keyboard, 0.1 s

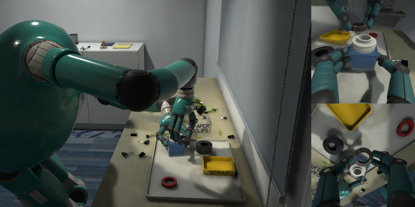R 88 465 911, -1 100 0, -70 -1 -72, 39, tips 0 -29 145, 12 28 146, -12 26 146. L 65 520 971, 11 26 -96, -99 -1 -12, 51, tips 0 35 145, 12 -33 146, -12 -33 146. Base. Camera 558, -1 35 94, 100 2 0

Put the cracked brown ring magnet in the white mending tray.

R> d3 f16 s6 x15 L> x15
